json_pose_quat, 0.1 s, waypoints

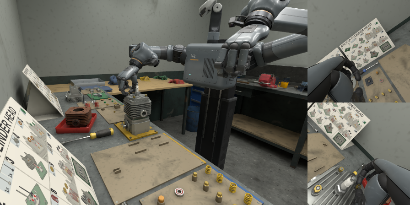R 572 -85 176, -1 -1 -100, 100 6 -1, 1, tips 18 34 107, 25 57 110, 6 45 64, -14 43 56. L 539 375 317, 0 0 -100, -100 0 0, 6, tips 17 -30 108, 25 -62 109, 6 -44 75, -13 -40 66. Base. Camera 977 583 379, -62 -73 -29, -77 64 4
{"right": {"position": [0.572, -0.085, 0.176], "rotation": [0.001, -0.684, -0.729, 0.007], "gripper": 0.001, "thumb": [0.018, 0.034, 0.107], "index": [0.025, 0.057, 0.110], "middle": [0.006, 0.045, 0.064], "ring": [-0.014, 0.043, 0.056]}, "left": {"position": [0.539, 0.375, 0.317], "rotation": [0.001, -0.709, 0.705, 0.000], "gripper": 0.006, "thumb": [0.017, -0.030, 0.108], "index": [0.025, -0.062, 0.109], "middle": [0.006, -0.044, 0.075], "ring": [-0.013, -0.040, 0.066]}, "base": [0.000, 0.000, 0.000]}

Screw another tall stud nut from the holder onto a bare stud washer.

{"right": {"position": [0.574, -0.084, 0.176], "rotation": [0.004, -0.357, -0.934, 0.006], "gripper": 0.008, "thumb": [0.018, 0.030, 0.107], "index": [0.025, 0.063, 0.109], "middle": [0.006, 0.044, 0.065], "ring": [-0.013, 0.043, 0.056]}, "left": {"position": [0.540, 0.375, 0.318], "rotation": [0.002, -0.713, 0.701, 0.001], "gripper": 0.007, "thumb": [0.017, -0.031, 0.107], "middle": [0.006, -0.043, 0.074]}, "base": [0.000, 0.000, 0.001]}
